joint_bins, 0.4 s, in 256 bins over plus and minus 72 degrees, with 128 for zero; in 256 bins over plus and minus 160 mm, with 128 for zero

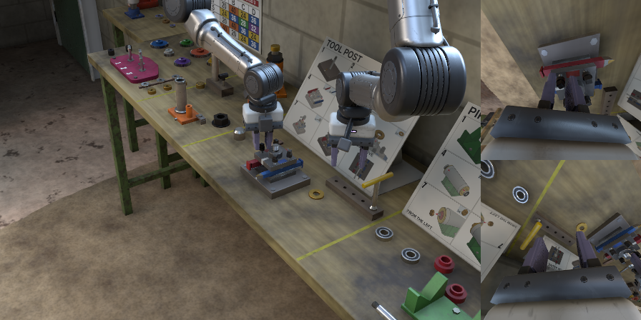R joints -32 42 -48 119 -1 -68 13, 46 -214 163, 0 0 -100, -73 68 0, 50. L joints -13 21 -80 96 -10 -74 -33, -10 34 104, -1 0 -100, 90 -44 -1, 20. Torso joints 710. Base. Camera -717 -904 818, 47 69 -55, 82 -57 -1

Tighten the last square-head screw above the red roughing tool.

128 128 128 128 128 128 128 135 108 122 155 128 117 134 190 53 128 128 128 128
